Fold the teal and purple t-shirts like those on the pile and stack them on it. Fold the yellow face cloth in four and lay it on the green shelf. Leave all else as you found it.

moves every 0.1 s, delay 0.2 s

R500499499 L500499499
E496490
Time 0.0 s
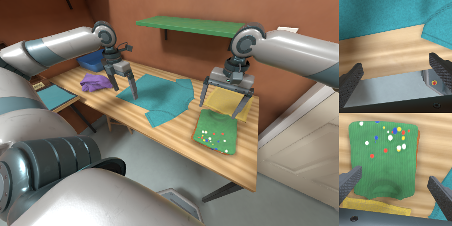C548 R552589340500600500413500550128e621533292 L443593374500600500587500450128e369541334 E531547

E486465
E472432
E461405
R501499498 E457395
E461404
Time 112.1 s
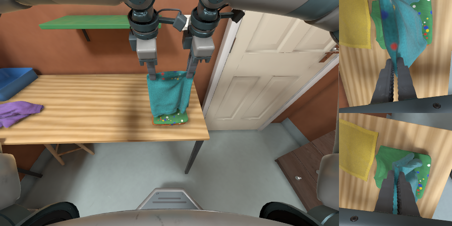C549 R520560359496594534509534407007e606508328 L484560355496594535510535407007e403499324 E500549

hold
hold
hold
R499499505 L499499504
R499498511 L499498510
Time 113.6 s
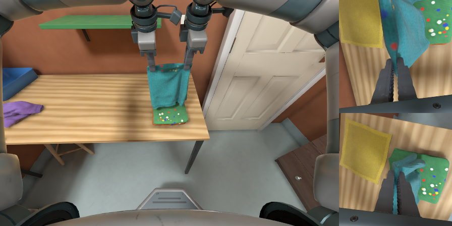C549 R518560375496593536509536407007e602511331 L482559371496593536509536407007e403503326 E500549

R497499527503501501500e492503505 L497499527502500500500e504504504
R497500528 L497499528503500500500
R497499529503500500500 L497499529503501500500
R497500529503500500500 L497500530503501500500
R497500530503500500500 L497500530503500500500
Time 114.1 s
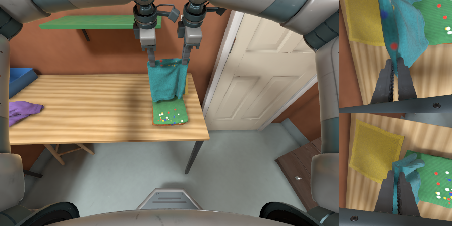C549 R517560388496592538509539408007e599512333 L481560383496592538509539408007e404505328 E500549

R497500530503500500500 L497501530503500501500
R497500530503500501500 L497501530503500501500
R497501530503500501500 L497501530503500501500
R497502530503500501500 L496501530503500500500e508506505
R497503530503500500500e485505506 L496503530
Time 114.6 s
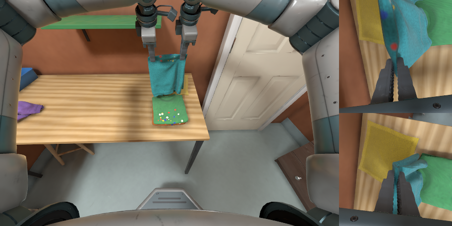C549 R515560401495591541509542409007e594515335 L480560397495591541509542409007e407508330 E500549

R497505531 L496506531502501500500
R497509531 L497509531
R498515524500501500500 L498515524
R499519514499501500500 L498518515499500500500
R500519501497500500500 L500519501497500500500
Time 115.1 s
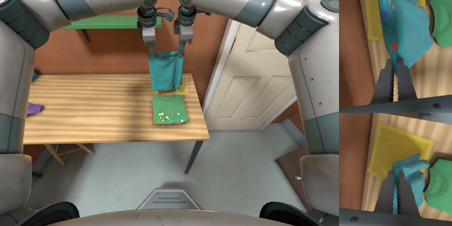C549 R514563415495590543509543410007e587517338 L478563411495590543509543410007e411511333 E500549

R501515490496500500500 L501516490496500500500
R502510478495500500500 L503510478495500500500
R503506470494500499500 L503506470494500499500
R503503467 L503503467e493497497
R503503468497500500500e512497496 L502503468497500500500
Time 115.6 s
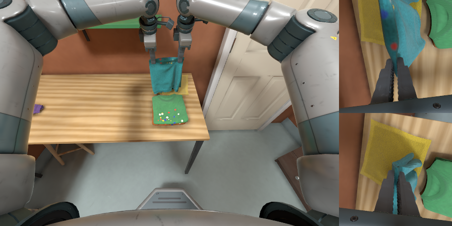C549 R514570413496592538509538408007e586522340 L478570409496592538509538408007e412516335 E500549

R503504471e513499496 L502504471
R503506473 L503506472
R503507475 L503507475
R503508476 L502507476
R502508478500500500500 L502508478500501500500
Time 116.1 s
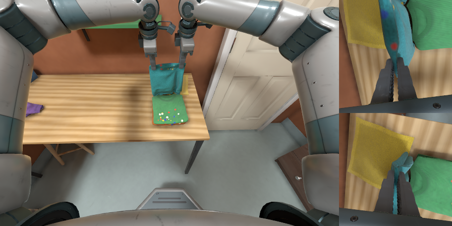C549 R515573401496594535509535407007e592521338 L480573397496594535509535407007e408514333 E500549

R502509479501500500500 L502509479501501500500
R501510481 L502510481
R502510482501501500500 L502510483502500500500
R502510485501501500500 L501511484
R501510486502500500500 L501510486
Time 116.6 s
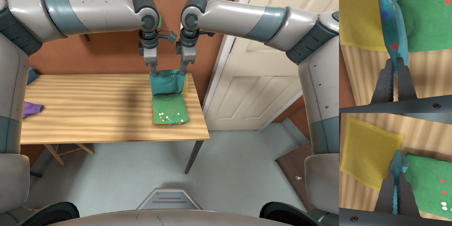C549 R516577392496593536509536407007e598522337 L481577388496593536509536407007e404515332 E500549

R500507490501500500500 L500507490
hold
hold
hold
hold
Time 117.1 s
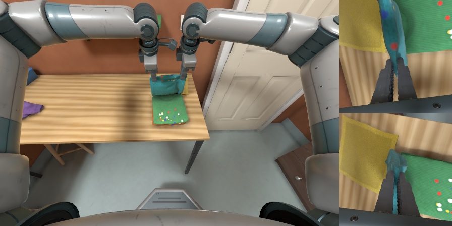C549 R517580388496593538509538408007e600524336 L481580384496593537509537408007e403516332 E500549

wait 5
R501499494 L501499494501500501500
R502499489501500500500 L502499489
R503499484 L502499484502501501500
R503499482e508496496 L502499482
R502500481501500500500e508496496 L502500481502501500500
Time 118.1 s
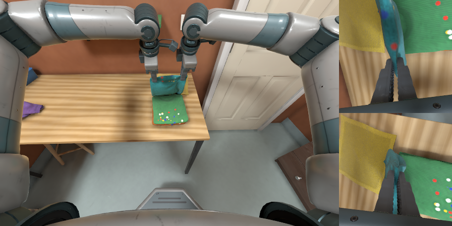C549 R517580386496593538509538408007e601524336 L481581382496593537509538408007e403516332 E500549

R502501481e507499497 L502501481
R502502481502500500500e508501497 L502502480502500500500
R503502480 L503502480
R503503480502500501500 L503503479502500501500
R502505479502500501500 L502505479502500501500e503497500
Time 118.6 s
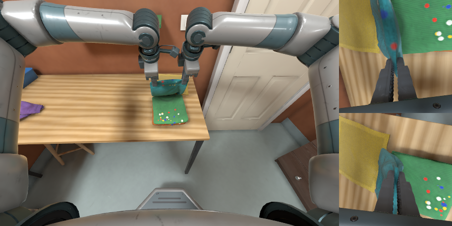C549 R518581378496592540509540409007e604523334 L482581374496591540509540409007e402515331 E500549

R502508480502500501500 L502508480503500501500e502497500
R502511480502500500500 L502511480
R502514480503500500500 L502515480503501500500
R501516480503500500500 L501517481
R501517481503500500500 L501518481503500501500
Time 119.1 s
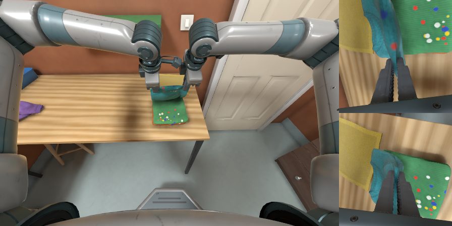C549 R519585370495590543509543410007e607524333 L483585366495590543509544410007e403514331 E500549

R501517482503501500500 L501517482503500501500
R502517483503501500500 L502517482504500501500
R502518483504500501500 L501517484504500500500
R501517484504500501500 L501518484504500500500
R501518484504500501500 L501518485504500501500
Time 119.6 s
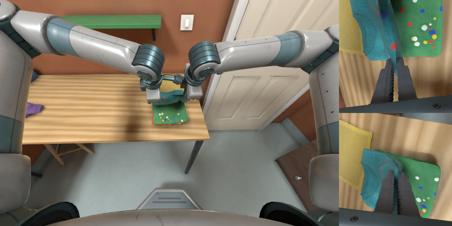C549 R520593362495588547508547412007e608528334 L484593358494588548508548413007e405516333 E500549

R501518485504500500500 L501518486504500501500
R501518486504500500500 L501518487504500501500
R501517488504500500500 L501517488504501501500
R501517489504500500500 L501517488505501501500
R501516490504500500500 L500516489505500501500
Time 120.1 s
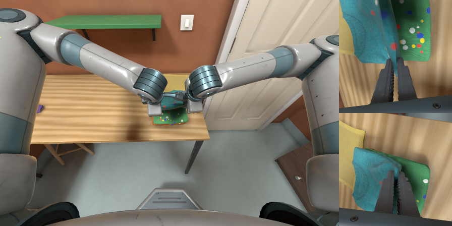C549 R521601356494585553508553416007e608533335 L485601352494585553508553416007e410521336 E500549

R500516490504500501500 L501516490505500500500
R501515491504500501500 L500515492504500500500
R501514491504500500500e495513503 L500515492504500500500
R500513492504500500500e495512504 L500513492504500501500e512511506
R500511493504500500500e495511503 L500511493e511509505
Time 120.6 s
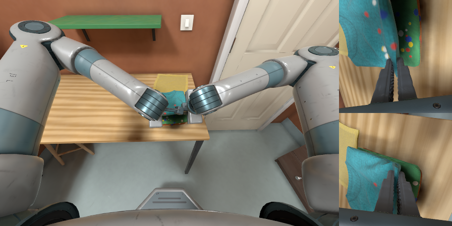C549 R521608352493581558508558419007e606540337 L485609348494581558507559419008e415527339 E500549

R500507495 L501507496502500500500e507506503
L500504497
L500500499501500500500
hold
hold
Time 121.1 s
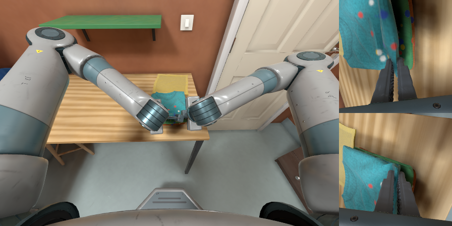C549 R521612350493579561508561421007e604544338 L485613346493579561507562422008e419531341 E500549

hold
hold
L499500499
R499500500
L498500499
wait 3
L500499499
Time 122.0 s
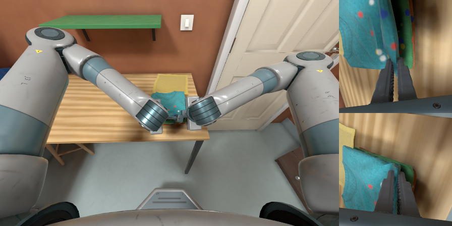C549 R521613351493579561508561421007e604544338 L485613347493579561507562422008e419531341 E500549

hold
R500501499 L500501499499500500500
R500503499499501500500 L500503499498500500500
R500505499498501500500 L500505499498500500500
R499505499 L500505499498500500500
R500503498498500500500
L500502499
R500500499
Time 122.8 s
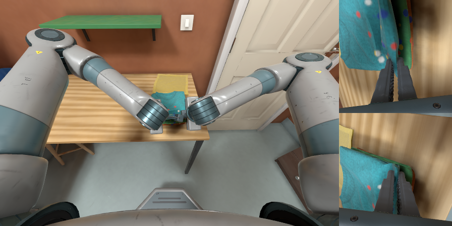C549 R521614351494580560507560420007e604545338 L485614347493580560507560420008e419532341 E500549

hold
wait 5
L500499499
hold
hold
hold
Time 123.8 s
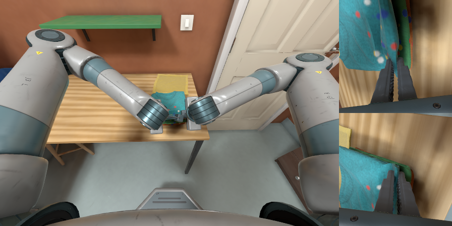C549 R521614350493581559508559420007e604545338 L485614347493580559507560420008e418532341 E500549

L500499499
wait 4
R500500500500500500521 L500500499500500500520
hold
hold
hold
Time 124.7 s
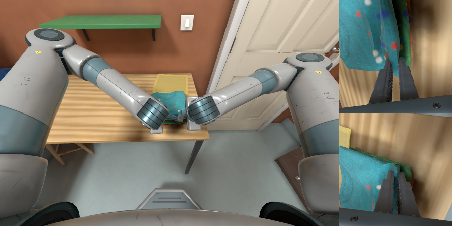C549 R521614350493581559508559420015e604545338 L485614346493580559508559420025e418532341 E500549

R499499498
hold
hold
hold
hold
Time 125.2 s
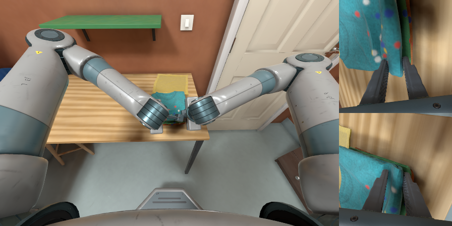C549 R521615350493581559507559420028e604545338 L485614346493580559507559420028e418532341 E500549

hold
R500497496497500500500 L500499496497500499500
R501494492494500499500 L501497492493500499500
R501491488492500499500 L501494488490500498500
R501489486490500499500 L501492487489500498500
R501489486489500499500 L501490486488500498500
R500488486487500499500 L501489486487501499500
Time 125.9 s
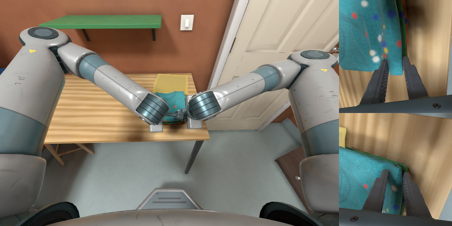C549 R522613348494585553508553416028e605543337 L486613344494585552508552415028e416531340 E500549

R501488487487500498500 L501488487487501499500
R501487487486500498500 L501487487486500499500
R501486490486500498500 L501486490486500499500
R500484492486500499500 L501484492486500498500
R500482494487500499500 L500482495487500498500
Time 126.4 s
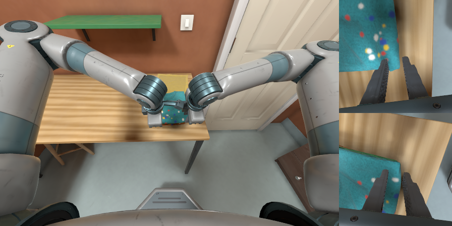C549 R522608342496593535509536407028e607537336 L486608338496594534509535407028e410527338 E500549

R500480496488500499500 L500481496489500498500
R500479498489500499500 L500479498490500499500
R500479498490500499500 L500479498490500499500
R500480498491500499500 L500479499491500499500
R500481498493500499500 L500482499492500499500
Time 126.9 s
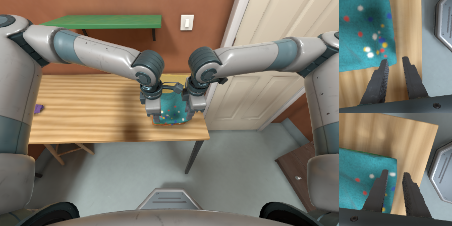C549 R522600341498599517510517402028e608531334 L487600337499599517509517402028e404524335 E500549

R499487499 L500487499
R499493499498500500500
R500498499
hold
hold
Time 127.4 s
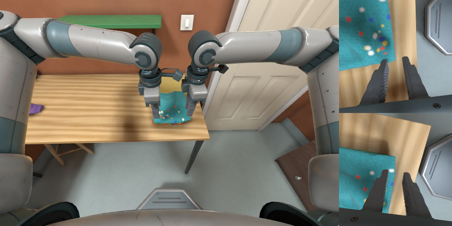C549 R522594340499600509510509401028e608528334 L487595337500600508509508401028e402522334 E500549

hold
B500504500
B500512500
B500522499
L496500499 B500530499
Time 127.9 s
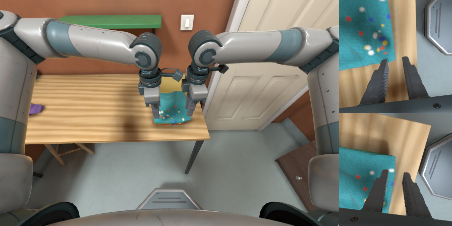C549 R522594340499600509510509401028e607528334 L486595337499600508509508401028e402522334 E500549

B500538500
B500545500
B500552499
B500557499
B500562499
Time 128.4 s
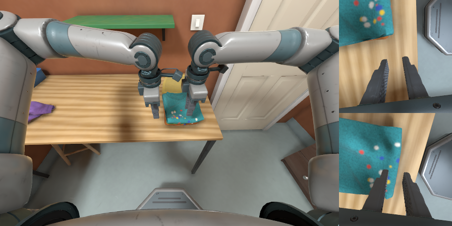C549 R522594340499600509510509401028e610528334 L486595337500600508509508401028e404522333 E500549

B500566499
B500569499
B500570499
B500571499
B500570499
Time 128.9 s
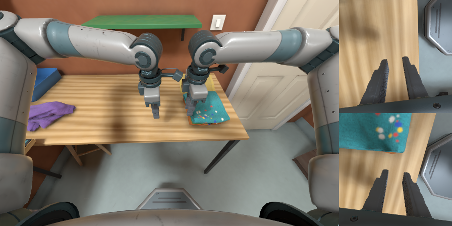C549 R522594340499600509510509401028e611528334 L486595337500600508509508401028e406522334 E500549

B500568499
B500565499
B500562499
B500557500
B500551500
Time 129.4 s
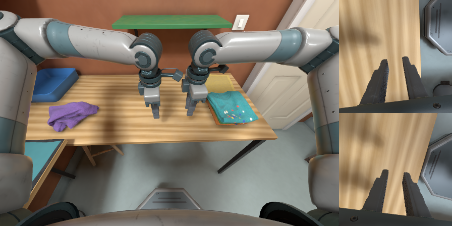C549 R522594340499600509510509401028e611528334 L487595337500600508509508401028e406522334 E500549

B500544499
B500537499
B500529500
B500520500
B500511500
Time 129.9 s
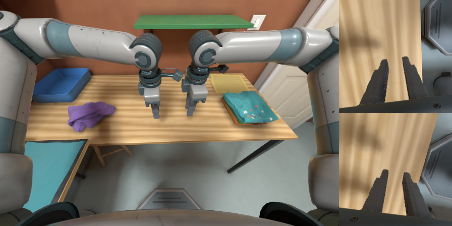C549 R523594340499600509510509401028e610528334 L487595337500600508509508401028e405522334 E500549

hold
hold
hold
hold
hold
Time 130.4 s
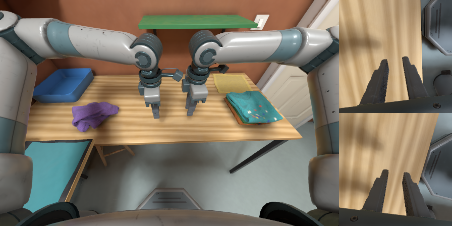C549 R522594340499600509510509401028e608528334 L486595337500600508509508401028e402522334 E500549

hold
hold
hold
E506500
E527500
E557500
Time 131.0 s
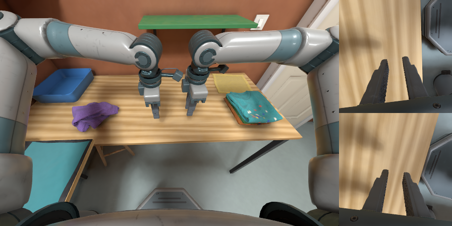C549 R522594340499600509510509401028e608528334 L486595337500600508509508401028e402522334 E500549

E582500
E590500
E575500
hold
hold
